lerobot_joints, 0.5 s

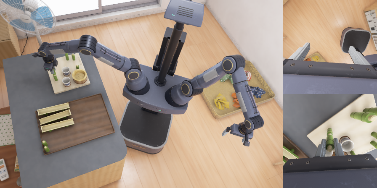R joints 62 32 -28 69 13 63 -8, 158 -725 135, 0 0 -100, -98 -19 0, 21. L joints 40 2 0 95 -16 71 -36, 306 497 275, 0 0 -100, 0 -100 0, 110. Torso joints 536. Camera 938 -37 1509, -51 -4 -86, -27 95 12
{"right_j1.pos": 61.6, "right_j2.pos": 32.1, "right_j3.pos": -27.9, "right_j4.pos": 68.5, "right_j5.pos": 13.5, "right_j6.pos": 62.7, "right_j7.pos": -8.3, "right_grip.pos": 19, "left_j1.pos": 40.3, "left_j2.pos": 1.9, "left_j3.pos": 0.3, "left_j4.pos": 95.1, "left_j5.pos": -16.2, "left_j6.pos": 70.6, "left_j7.pos": -36.2, "left_grip.pos": 100, "t1.pos": 536.2}

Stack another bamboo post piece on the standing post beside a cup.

{"right_j1.pos": 62.0, "right_j2.pos": 33.2, "right_j3.pos": -27.6, "right_j4.pos": 68.8, "right_j5.pos": 13.9, "right_j6.pos": 61.4, "right_j7.pos": -8.5, "right_grip.pos": 0, "left_j1.pos": 40.3, "left_j2.pos": 1.9, "left_j3.pos": 0.3, "left_j4.pos": 95.1, "left_j5.pos": -16.2, "left_j6.pos": 70.6, "left_j7.pos": -36.2, "left_grip.pos": 100, "t1.pos": 536.2}
